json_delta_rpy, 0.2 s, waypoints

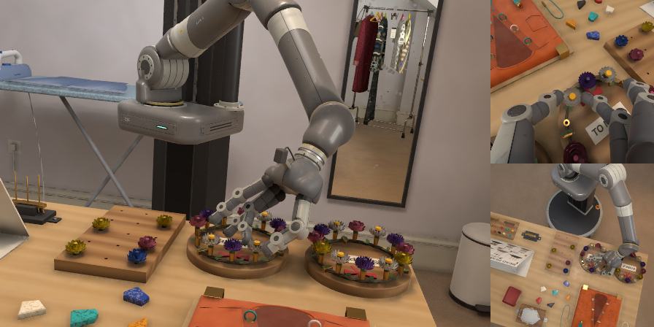R 422 544 69, 65 -16 -74, -22 -98 2, 28, tips 0 -27 175, 30 95 176, 0 25 178, -30 95 176. Camera 1175 916 453, -84 -47 -28, -50 86 8

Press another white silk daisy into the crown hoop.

{"arm": {"position": {"x": 0.0, "y": 0.3, "z": 0.8}, "rotation": {"roll": 0.2, "pitch": -0.2, "yaw": 0.0}, "grip": 0.10, "thumb": {"thumb_x": 0.0, "thumb_y": -1.0, "thumb_z": 0.0}, "index": {"index_x": 0.0, "index_y": -0.5, "index_z": 0.3}, "middle": {"middle_x": 0.0, "middle_y": -1.0, "middle_z": 0.0}, "ring": {"ring_x": 0.0, "ring_y": -0.4, "ring_z": 0.2}}}
